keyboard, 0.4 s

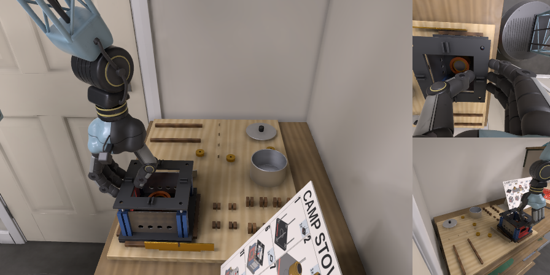R -193 494 530, -1 100 -1, -100 -1 6, 25, tips 0 -26 175, 30 22 178, 0 22 178, -30 22 177. Base. Camera 634, -1 58 81, 100 2 0

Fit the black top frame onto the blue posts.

> f9 x15
